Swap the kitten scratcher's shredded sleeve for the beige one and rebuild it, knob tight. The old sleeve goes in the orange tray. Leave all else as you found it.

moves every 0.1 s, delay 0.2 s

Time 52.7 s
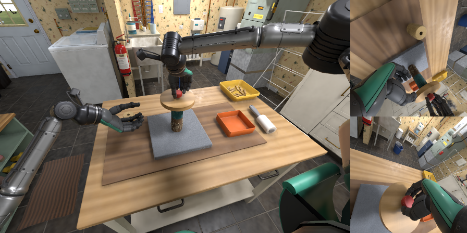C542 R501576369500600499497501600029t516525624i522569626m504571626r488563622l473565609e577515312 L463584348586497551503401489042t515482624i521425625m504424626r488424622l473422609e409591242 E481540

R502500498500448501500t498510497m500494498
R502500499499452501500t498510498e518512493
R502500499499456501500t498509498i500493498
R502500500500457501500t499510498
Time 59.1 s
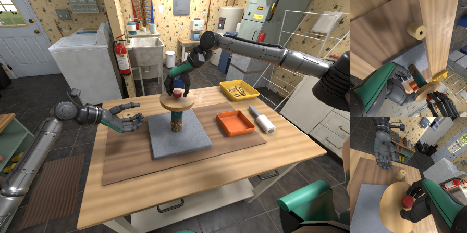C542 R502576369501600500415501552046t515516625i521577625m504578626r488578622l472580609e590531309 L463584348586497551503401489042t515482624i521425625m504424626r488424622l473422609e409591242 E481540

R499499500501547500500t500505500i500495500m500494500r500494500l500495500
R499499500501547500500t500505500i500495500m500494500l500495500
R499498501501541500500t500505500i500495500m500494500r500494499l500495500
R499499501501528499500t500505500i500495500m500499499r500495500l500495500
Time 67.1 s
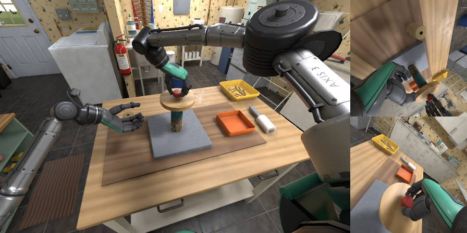C542 R501575370500600500598500520030t516526624i521570626m503571626r488564622l473566609e544516316 L463584348586497551503401489042t515482624i521425625m504424626r488424622l473422609e409591242 E481540

R500499498499457500500
R500499498499448500500
R500499498499445501500e550492491
R500499497499445501500t498512497i500492498m500494498
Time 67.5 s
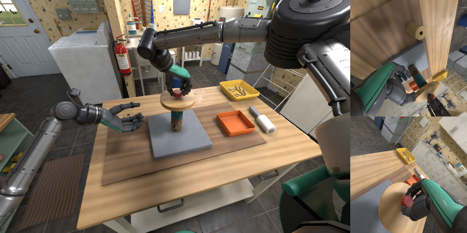C542 R501575370500600500564500577030t517525624i521569626m504571626r488564622l473566609e558511315 L463584348586497551503401489042t515482624i521425625m504424626r488424622l473422609e409591242 E481540

R501499497500444501500t498511497
R501500497500444501500e550511486
R501500497499445501500i500493498
R502500498499447501500
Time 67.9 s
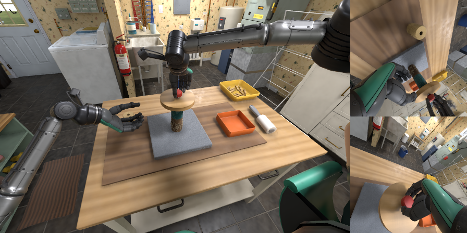C542 R501575369500600500487500599030t516525624i521569625m503571626r488564622l473566609e579513310 L463584348586497551503401489042t515482624i521425625m504424626r488424622l473422609e409591242 E481540

R502500499500451501500
R502500499500455501500t499513497i499491498m501493498e515515495
R502500499499457501500t499514497
R502500500499457501500e499522506
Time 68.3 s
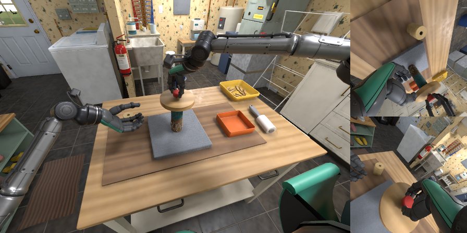C542 R501575368501600500430500572030t515525624i521569625m504571626r488564622l473566609e590520307 L463584348586497551503401489042t515482624i521425625m504424626r488424622l473422609e409591242 E481540

R502500501499456501500e493530511
R502500502499453501500e481531515
R502500502499449501500
R501500502499451501500
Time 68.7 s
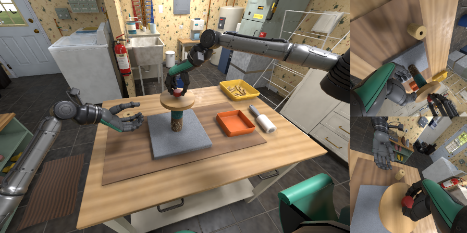C542 R502574369501600500401501513030t514525624i521569625m504571626r488564622l473566609e586530311 L463583348586497551503401489042t515482624i521425625m504424626r488424622l473422609e409590242 E481540

R500500502499458501500t500513497i500493498
R500500501499473500500
R500500501499489500500
hold
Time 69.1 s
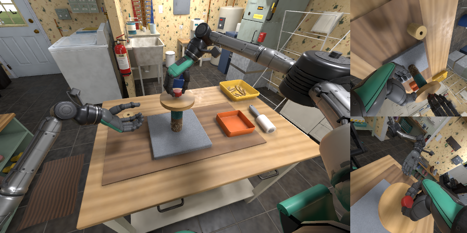C542 R502575369499600500411500455030t515524624i521569625m504570626r488564622l473566609e572534317 L463584348586497551503401489042t515482624i521425625m504424626r488424622l473422609e409591242 E481540

hold
R500500501500500499500
R500498501t499512497i499494499m500495499
R500496501t499513497i499493499
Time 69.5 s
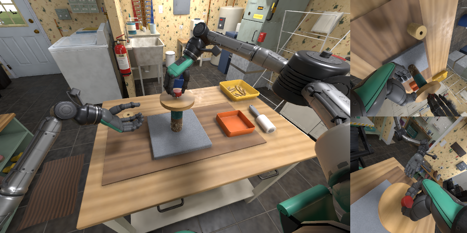C542 R502575369500600500412500453030t515524624i521569625m504570626r488564622l473566609e570534318 L463584348586497551503401489042t515482624i521425625m504424626r488424622l473422609e409591242 E481540

R500495501
R500495501m500494498
R499494500t500512497
R499494500
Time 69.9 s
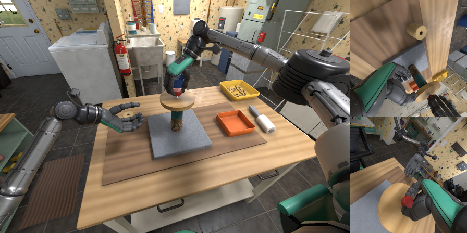C542 R502573369500600500412500453030t515525624i521569625m504571626r488564622l473566609e570534318 L463584348586497551503401489042t515482624i521425625m504424626r488424622l473422609e409591242 E481540

R500495500t500510497i500494498
R500496500t499506499i500496499m501496499
Rt499507499
Rt500510498i500495499m500495499
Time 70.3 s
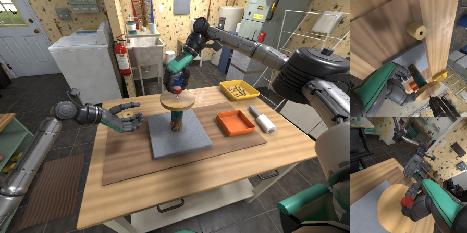C542 R502571369500600500412500453030t515524624i521569625m504571626r488564622l473566609e570533318 L463584348586497551503401489042t515482624i521425625m504424626r488424622l473422609e409591242 E481540

hold
Rt501512498i500494499m500494499r500499500l500499500
R501497499500501500500t501511498
R504490498500503500500e508494497
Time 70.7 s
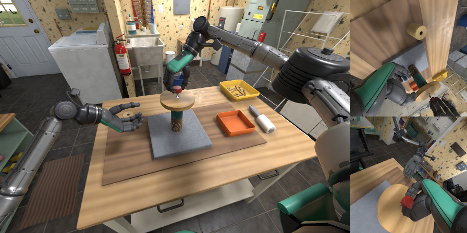C542 R502571369500600500412500453030t514524624i521568625m504571626r488563622l472566609e570533318 L463584348586497551503401489042t515482624i521425625m504424626r488424622l473422609e409591242 E481540

R509485495501506500500t501509498i499495499e517491494
R517489489500512500500t501508498
R523493485500517500500i499496499m500495498
R526500483500519500500i500496499
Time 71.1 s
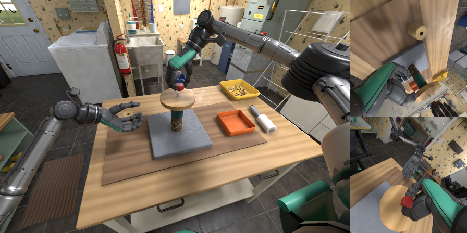C542 R507566366500600500406500466030t515524624i521568625m504570626r488563622l472565609e578530315 L463584348586497551503401489042t515482624i521425625m504424626r488424622l473422609e409590242 E481540

R526499484500519501500t500510498i500495499
R526498484500519501500t500512498i500494499
R525498484500518500500t500515497i500493499m501494499 L502500502
R525499483499518500500t500514497m501494498 L511500505
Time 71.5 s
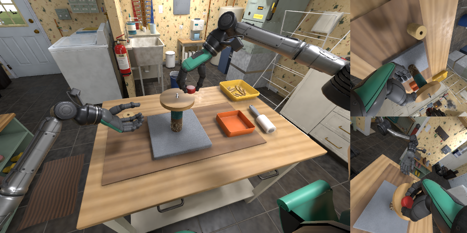C542 R517566360500600501400500490030t515524624i521568625m503570626r488563622l472565609e596532305 L463584348586497551503401489042t515482624i521425625m504424626r488424622l473422609e409591242 E481540

R525499484499519500500t500512497 L519499509
R525500485500519500500t500510498i499494498m500494498 L524499512
R523502486500519500500t500509498 L527499513
R520505488499519500500i499495498 L527500513
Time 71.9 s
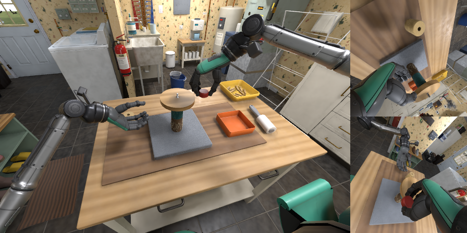C542 R528566353500600500402500519030t515524624i521568626m504570626r488563622l472565609e609533292 L470584352586497551503401489042t515482624i521425625m504424626r488424622l473422609e413590247 E481540

R516509490499518499500i500495499 L526500513t500496500i500503500m500505499r500504500l500505500
R512514492500518499500t501512498 L526499513t500495500i500504500m500506499r500505500l500506500
R509518494500519500500t501513497i500494499 L525499513t500495500m500506500r500505500l500506500e508491515
R506522497500519500500 L522499511t500495500i500504500m500505500r500505500l500505500e502488514
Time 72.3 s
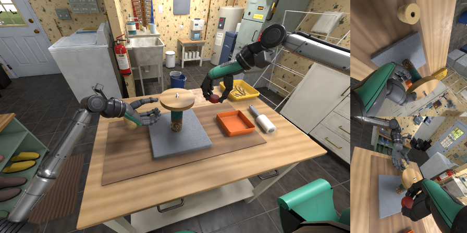C542 R536570349500600500411500546030t515524624i521568625m504570626r488563622l472565609e616535281 L482584358586497551503401489036t515479624i521428625m504428625r488427622l472426609e420589254 E481540

R503525499500519499500t500512497 L516500508t500496500i500504500m500505500r500505500l500505500e503492510
R500527500500519499500t500510498 L508500504t500496500i500504500m500505500r500505500l500505500
R498529500500519500500 Lt500495500i500504500m500505500r500505500l500505500
R498529501501519500500 Lt500495500i500504500m500505500r500505500l500505500
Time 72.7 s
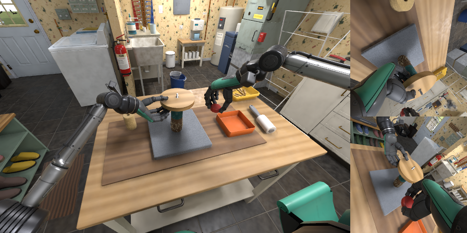C542 R537581348500600499428501569030t515524624i521568625m504570626r488563622l472565609e618537277 L489584362586497551503401489025t515474625i521432625m504435625r488433622l472433609e421586258 E481540

R498529501501519500500 Lt500495500i500504500m500505500r500505500l500505500
R498530501500519500500i499495499 Lt500495500i500504500m500505500r500505500l500505500
R498533502500519500500 Lt499500500i500504500m500501500r500505500l500505500
R496539502500518500500 Li500504500m500500499r500505500l500505500
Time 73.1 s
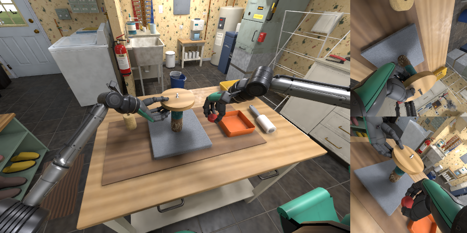C542 R536596349500600499454500589030t515524624i521568625m504570626r488563622l472565609e618538278 L489584362586497551503401489016t516469625i521437625m504440626r488440622l472440609e421586258 E481540

R495544503501516500500 Lt500493498i500501500m500503499l500502500
R493547504501511499500e486506524 Lt501485496i500503499m500505499r500502500
R492545505e485506523 Lt502479493i500506497m500506498r500503499
R493534505 Li500508497
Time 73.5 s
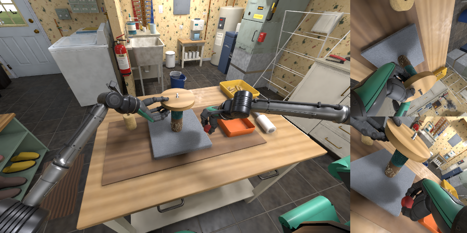C542 R534613350500600499471501596030t515524624i521569625m504570626r488563622l472565609e613541286 L489584362586497551503401489014t515469625i521438626m504440626r487443622l472443609e421586258 E481540

R495523502500501500500 Lt501481494m500507497r501504498
R498511501 Lt501482494
Rt500508499i500496499m501495499
Rt499507499 Lr500503499
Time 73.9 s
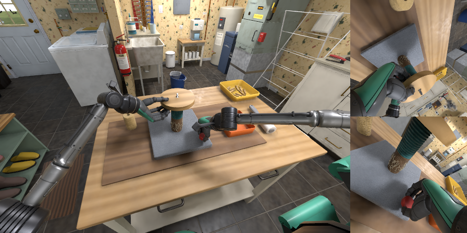C542 R532624351500600500473500596030t515524624i521569625m504570626r488563622l472565609e609543292 L489583362586497551503401489013t516467624i521438625m503441626r488443622l472443609e421586258 E481540

R500499499m500496499
hold
R500502500t500507499i500497500
R500504500
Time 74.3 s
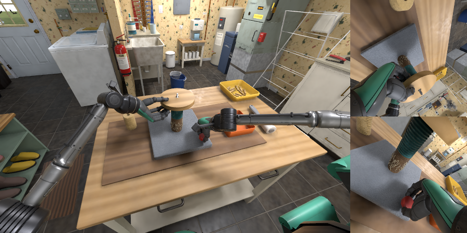C542 R532624351500600500473500596031t514523625i521568625m504570626r488563622l472565609e609543291 L489583362586497551503401489013t516467624i521438625m503441626r487443622l472443609e421586258 E481540

R500504500
R500504500t500506499i500498499
R500504500t501505499m501497499
R500504500
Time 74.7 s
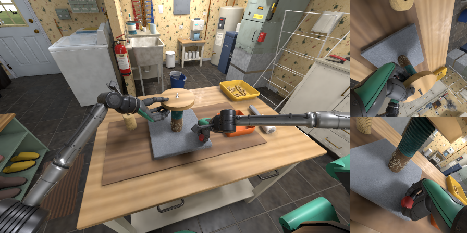C542 R532626351500600500473500596031t514523625i521568626m504570626r488563622l472565609e609544292 L489584362586497551503401489013t516467624i521438625m503441626r487443622l472443609e421586258 E481540

R500499500t501506499
Rt500508498i500497499
hold
R500500500m500496499
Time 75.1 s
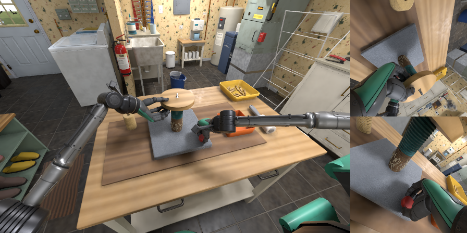C542 R532626351500600500473500596031t515523624i521568625m504570626r488563622l472565609e609544292 L489584362586497551503401489013t516467624i521438625m503441626r487443622l472443609e421586258 E481540

hold
hold
Rt500506499i500498500m500497499
Rt500502500i500499500m500499500
Rt500499500i500501500m500501500r500501500l500501500
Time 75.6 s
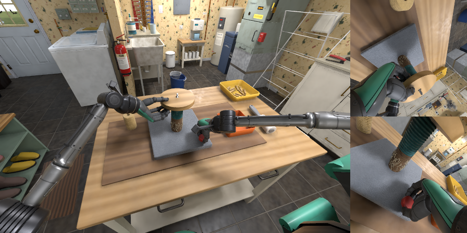C542 R532626351500600500473500596031t515523624i522569625m504570626r488563622l472565609e609544292 L489584362586497551503401489013t516467624i521438625m503441626r487443622l472443609e421586258 E481540

Rt500499500i500501500m500501500r500502500l500502500
Rt500498500i500502500m500502500r500503500l500503500
Rt500498500i500503500m500503500r500503500l500503500
Rt500495500i500506500m500506500r500507500l500507500
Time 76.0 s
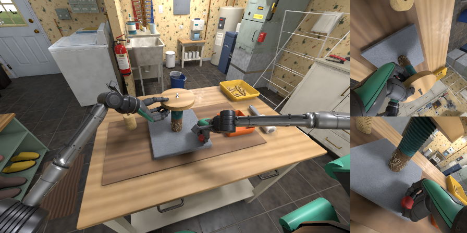C542 R532626351500600500473500596034t515521624i522570625m504572626r488565622l472567609e609544292 L489584362586497551503401489013t516467624i521438625m503441626r487443622l472443609e421586258 E481540

Rt500490500i500511500m500510499r500514500l500517500
Rt500490500i500511500m500510499r500513500l500517500
Rr500512500
Rr500507500
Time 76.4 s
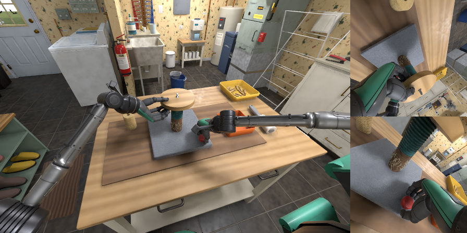C542 R532626351500600500473500596053t515513624i522581625m504582625r487578622l472583610e609544292 L489583362586497551503401489013t516467624i521438625m503441626r487443622l472443609e421586258 E481540

Ri499501500
Rt500498500i499502500m500501500r500503500l500501500 L500498500t500481494i499509498m501508497r501504498
Rt500493500i500507500m500506500r500507500l501503499 L500489500501500499500t500480493i499509497m501508496
Rt500492500i500508500m500508500r500508500l501504499 L500480500502500497500
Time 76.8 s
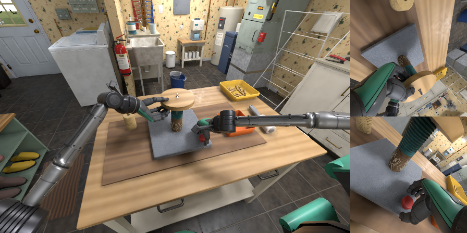C542 R532626351500600500473500596060t515509624i521584625m504585625r487585622l472587609e609544292 L489583362586497551503401489013t516467624i521438625m503441626r487443622l472443609e421586258 E481540

Rm500506500l500504499 L500475500502500496500i499510497r500502499
R500497499l500503499 L500474499502500496500
R501488497l499503499 L498474497502501496500
R501476496500501501500 L493478492502501497500
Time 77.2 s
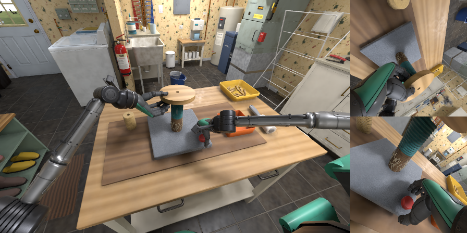C542 R532625351500600500473500596075t515502624i521592625m504592625r487592622l473592608e609544292 L489574362585492551498401487013t516468625i520438625m504441625r488444621l472443609e421584259 E481540

R498464497501504504500 L483486482502500498500
R495457500501507506500 L474492472
R492459504501510508500 L468496466
R490465507501513510500 L464497463
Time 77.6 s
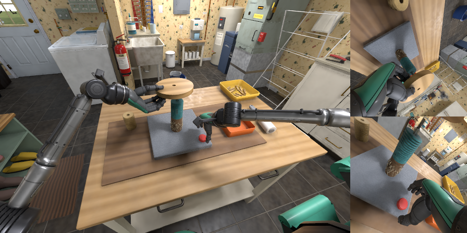C542 R531611351495600501478498598075t515501624i521592625m504592625r487593622l472594607e612541287 L482567354585488551496401485013t516468625i520438625m504441625r488444621l472443609e415586254 E481540

R490469509501514511500 L464498462
R490470510501514511500 L464498462e472502461
R490470510501514511500 L465498462
R489470509501514511500 L464498461
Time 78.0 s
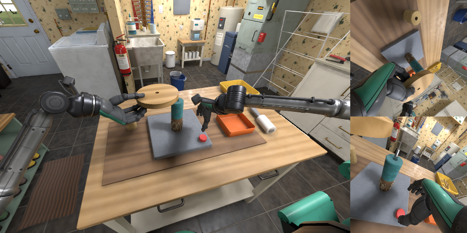C542 R527597354480598505499495600075t515501624i521592625m504592625r487593622l472594607e612539288 L467566338585489551496401485013t516468625i520438625m504442625r488444621l472443609e404589239 E481540

R489471509502514511500 L464498461500501499500
R488474510502514511500 L464498462
R485479511501513511500 L464499462t498479493r500501500
R482484511501513511500e489495515 L464499462
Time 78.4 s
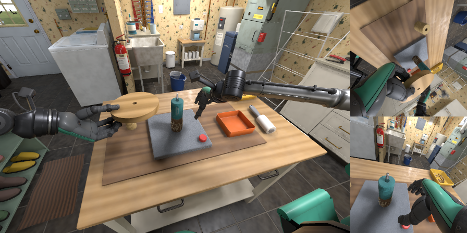C542 R521584359465593513521495598075t515501624i521592625m504592625r487593622l472594607e610538291 L452566321585488551496401485013t516468625i520438625m504442625r488444621l472443609e395587220 E481540

R479492511502513511500 L464498462e496495455
R478498511502512510500 L463498462500500499500e502498458
R482502509501509507500 L463498462e507500461
R488501507501506505500 L464498463e511503466
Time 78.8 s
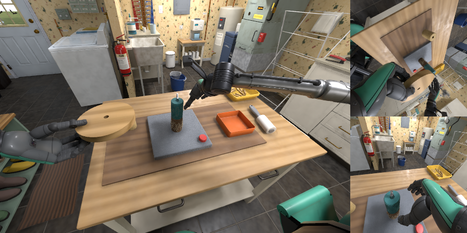C542 R511580365453585523541499591076t515501624i521592625m504592625r487593622l472594607e604537298 L434565302585488551495401485013t516467625i520438625m504441625r487444621l472443609e392585200 E481540

R494500503500503502500 L467498464e514505472
L470499467
R501500499500500500500 L476499475
L484499483
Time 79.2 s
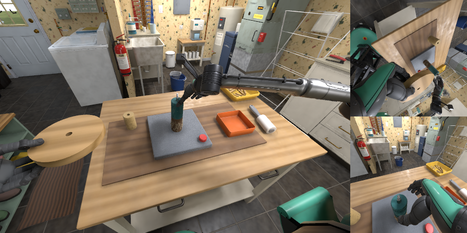C542 R508580366452584525545500589076t515501624i521592625m504592625r487593622l472594607e600537302 L421564287585488551496401485013t516467625i520438625m504441625r487444621l472443609e398586187 E481540

R500500500 L492499492
hold
hold
hold
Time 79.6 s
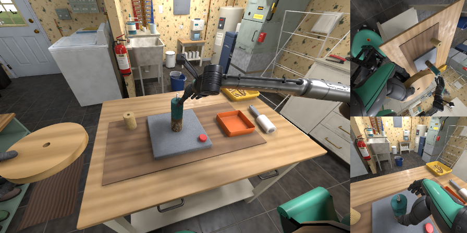C542 R508580366451584525545500589076t515501624i521592625m504592625r487593622l472594607e601538301 L418564284585488551495401485013t516467625i520438625m504441625r487444621l472443609e399586185 E481540

R496508503t500504500i500496500m500497500r500497500l500497501
R491516506t500506500i500494500m500495500r500496500l501496502
R488520507i500494500m500495500r500496500
R489520507t500505500i500494500m500495500r500496500l500493501
